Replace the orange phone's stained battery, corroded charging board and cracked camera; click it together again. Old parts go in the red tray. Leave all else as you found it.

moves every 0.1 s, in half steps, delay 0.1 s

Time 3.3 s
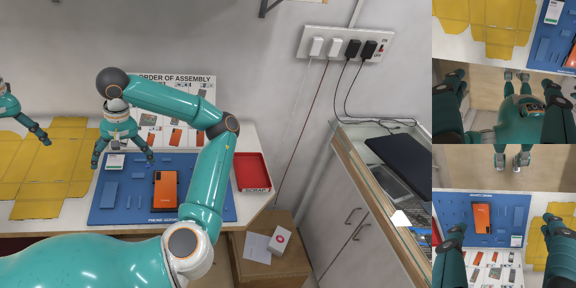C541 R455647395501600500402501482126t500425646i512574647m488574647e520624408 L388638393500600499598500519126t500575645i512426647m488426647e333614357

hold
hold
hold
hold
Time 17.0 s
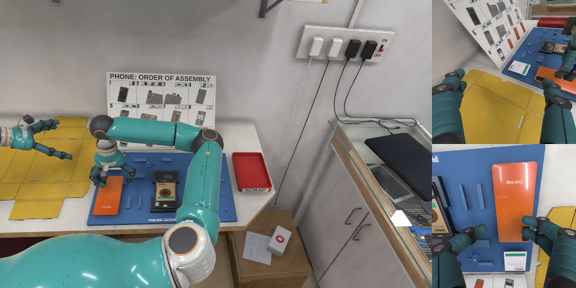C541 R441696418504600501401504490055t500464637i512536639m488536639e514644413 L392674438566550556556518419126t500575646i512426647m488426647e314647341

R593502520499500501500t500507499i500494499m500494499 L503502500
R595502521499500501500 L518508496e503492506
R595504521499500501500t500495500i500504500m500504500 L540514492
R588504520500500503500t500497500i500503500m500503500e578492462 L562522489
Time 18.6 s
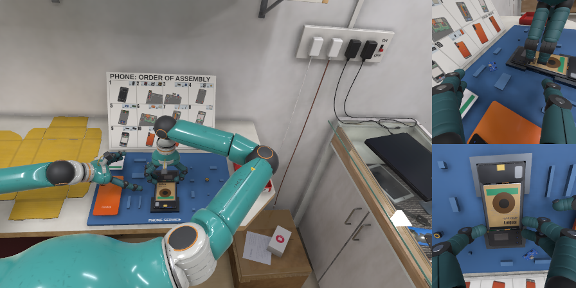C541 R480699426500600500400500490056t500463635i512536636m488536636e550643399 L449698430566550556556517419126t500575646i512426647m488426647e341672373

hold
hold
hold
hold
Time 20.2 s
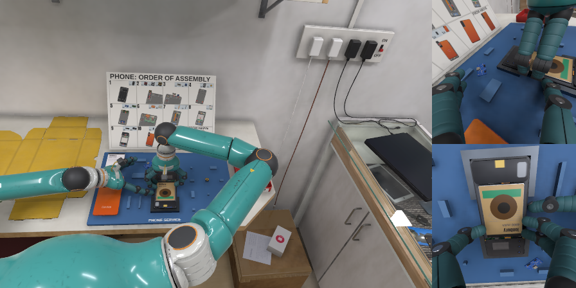C541 R480706426500600500400500490056t500463634i512536636m488536636e550646399 L457703431566550556556517419126t500575646i512426647m488426647e347677376

R500514500 L510508501501498501500
R501514501t500501501
Lt500501499
Ri500501501
Rt500504499i500497497m500497497
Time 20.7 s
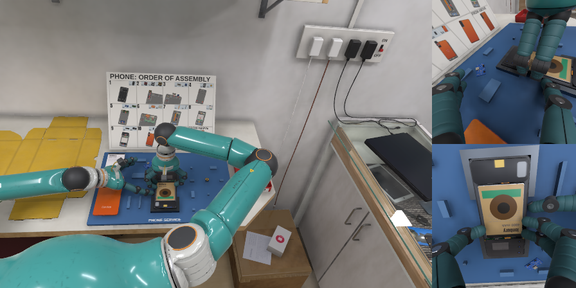C541 R480706426500600500400500490056t500463634i512536635m488536635e550646399 L457703430567550555555517418126t500574646i512426647m488426647e347677376

Rt500505500i500497500m500497500 Lt500502499
Rt500505500m500497500
Ri500497501
hold
R501508501 Lt500502500
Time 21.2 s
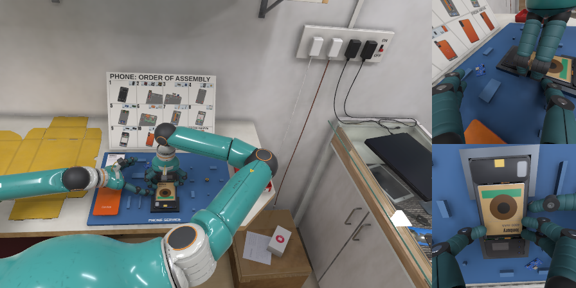C541 R480706426500600500400500490054t500464633i512535635m488535635e550646399 L457703430567550555555517418126t500574645i512426647m488426647e347677376

R501506501
R501502501
R501500501 Lt500502499
R501500501t500505499i500497499m500497499
R501498501i500497499m500497499 Lt500502499
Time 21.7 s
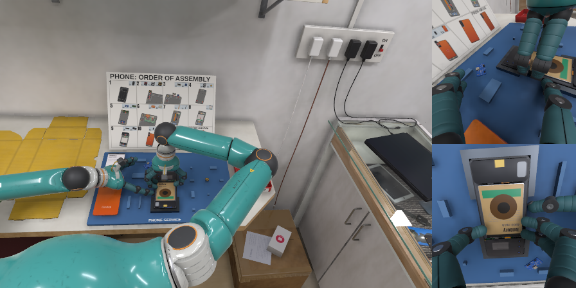C541 R480705426500600499400500490052t500465634i512534635m488534635e550646399 L457703431567550555555516418126t500575646i512426647m488426647e347677376

Rt500505498i500497499m500497499
R500496500t500506498i500496499m500496499
R500494500
R501494501t500507498i500495499m500495499
R501490501i500494498m500494498
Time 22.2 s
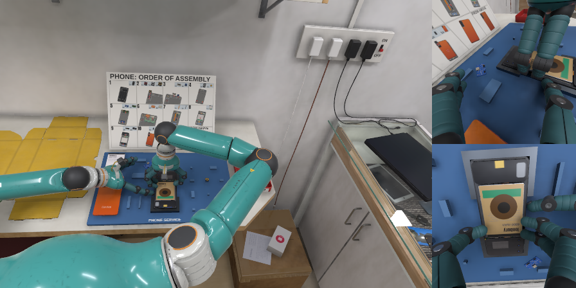C541 R480705426500600499400500490052t500465634i512534635m488534635e550646399 L457703431567550555555517418126t500575645i512426647m488426647e347677376

R503484500t500508497
R503478500t500509497i500493498m500493498
R503476500
R501484501t500510497m500492498
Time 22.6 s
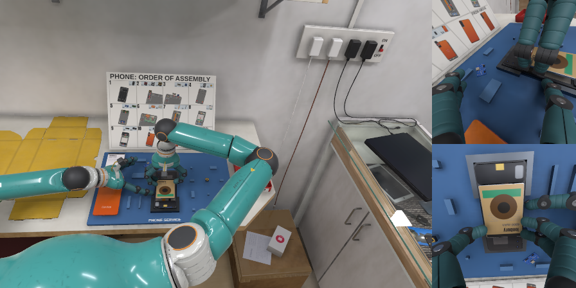C541 R480701426500600499400499490052t500465634i512534635m488534635e550644399 L457703431567550555555517418126t500575645i512426647m488426647e347677376

hold
Rt500512496i500491498m500491498
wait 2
Rt500513495i500490497m500490497
R503502500
R504502501
R504502501
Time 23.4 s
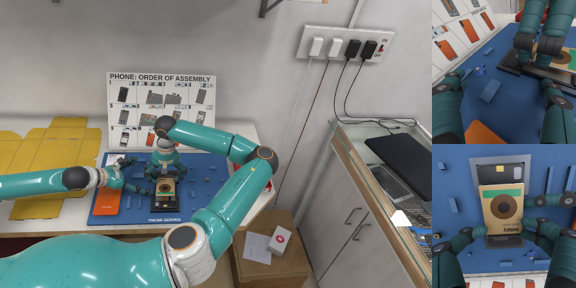C541 R480699426500600499400499490052t500465634i512534635m488534635e550644399 L457703431567550555555517418126t500575645i512426647m488426647e347677376

hold
hold
R507482501500498500500
R516468504500494500500
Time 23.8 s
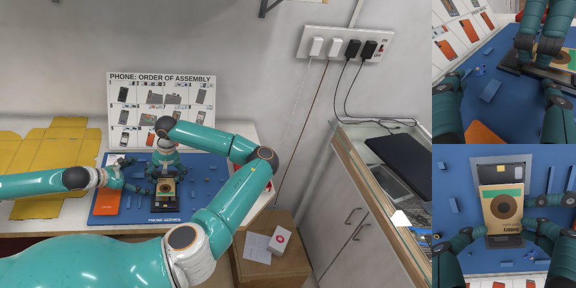C541 R481699426500600499400500490052t500465634i512534635m488534635e550644399 L457703431567550555555517418126t500575645i512426647m488426647e347677376

R542474514500476500500
R571490523500454500500
R588498526499444501500
R593500529500440500500e548488455
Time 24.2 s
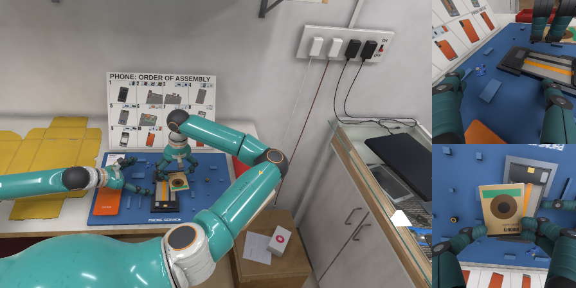C541 R494694430499600499408499461052t500465634i512534635m488534635e558641392 L457703431567550555555517418126t500575645i512426647m488426647e347677376

R595502530500438500500e541486456
R596500531500438500500e535488459
R597500530500438500500
R596502529500438500500
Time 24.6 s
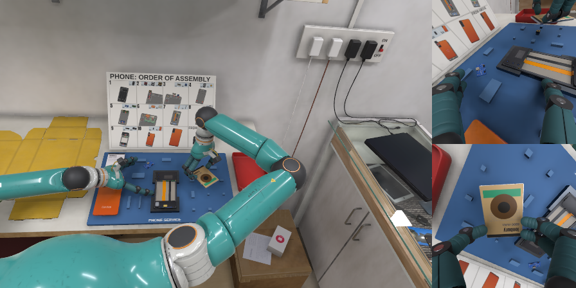C541 R515694436499600498435498424052t500465634i512534635m488534635e566639383 L457703431567550555555517418126t500575645i512426647m488426647e347677376

R596502529500438500500
R596500531501436499500
R595502530501438499500
R593502529500440497500
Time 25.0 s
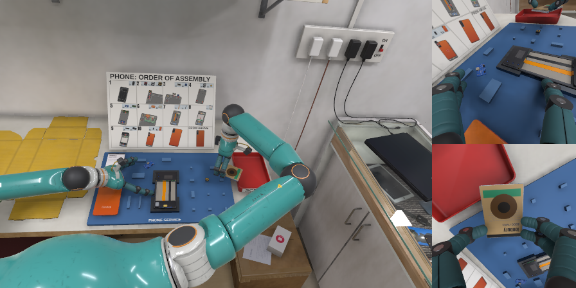C541 R536694442500600498477498403052t500465634i512534635m488534635e570638377 L457703431567550555555517418126t500575645i512426647m488426647e347677376

R585504526500444497500
R569506521500454500500
R551514514500474500500
R534518511
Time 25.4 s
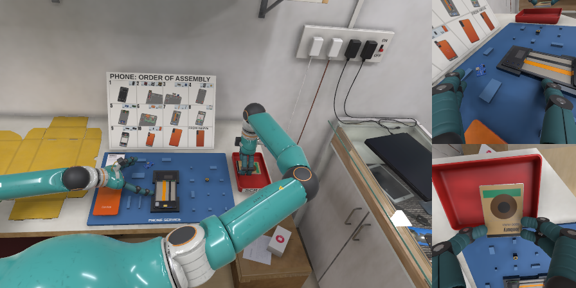C541 R551696447500600497509497400052t500465634i512534635m488534635e571639376 L457703431567550555555517418126t500575645i512426647m488426647e347677376

R518514507
hold
hold
hold
hold
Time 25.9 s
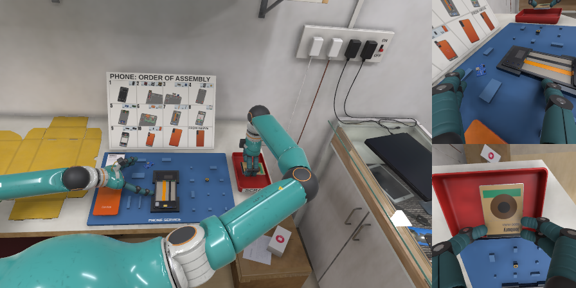C541 R553698447501600498509497400052t500465634i512534635m488534635e571640377 L457703431567550555555517418126t500575645i512426647m488426647e347677376

R501512501
R501524501
R501530501
R501530501503500500500
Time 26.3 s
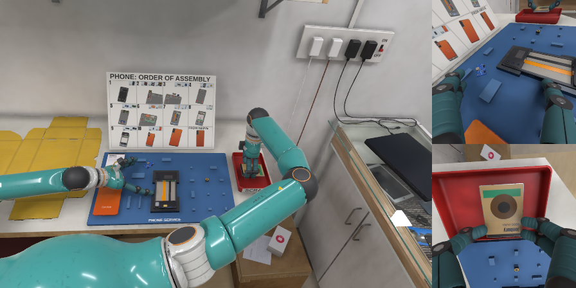C541 R553701448501600498509498400052t500465634i512534635m488534635e571640377 L457703431567550555555517418126t500575645i512426647m488426647e347677376

R500530500
R503528500
R503524500e497498503
R501516501
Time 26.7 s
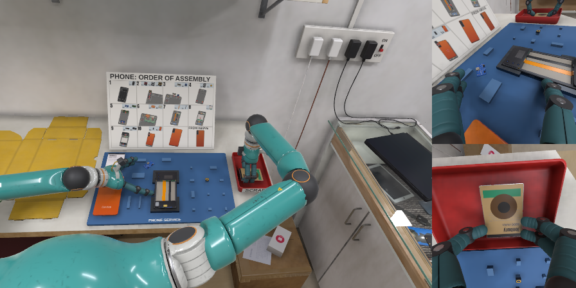C541 R553708448501600499509499400052t500465634i512534635m488534635e571641377 L457703431567550555555517418126t500575645i512426647m488426647e347677376

R501508501
R503508500t500510497i500492498m500492498
R501502501t500503499i500497500m500497500
R501496501t500499501i500501501m500501501
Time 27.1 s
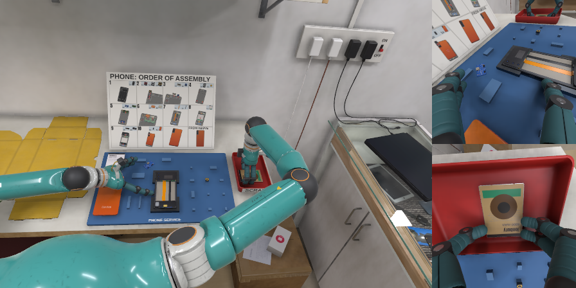C541 R553708448501600499509499400052t500465634i512534635m488534635e571641377 L457703431567550555555517418126t500575645i512426647m488426647e347677376

Rt500498503i500502503m500503503
Rt500497504i500503504m500503504
Ri500502503
Rt500499501i500501501m500501501
Ri500501500
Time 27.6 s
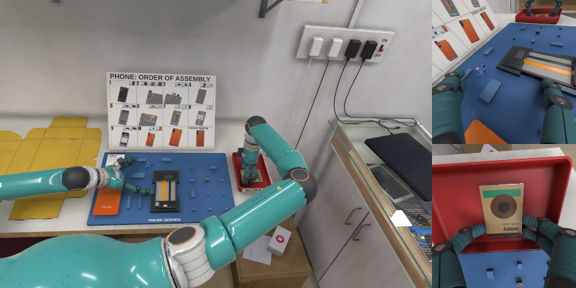C541 R553708448501600499509499400058t500462638i512537639m488537639e571641377 L457703431567550555555517418126t500575645i512426647m488426647e347677376

Rt500499500
R501498499
R501480499
R500460500t500502497i500496494m500496494
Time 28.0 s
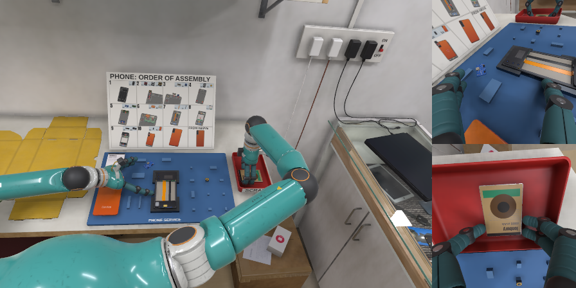C541 R553706447501600499509499400059t500461638i512538639m488537639e571641376 L457703431567550555555517418126t500575645i512426647m488426647e347677376

R487452493t500512492i500488492m500489492
R469454483i500489493m500489493
R444472469t500508495i500491497m500491497
R422492456t500503498i500495499
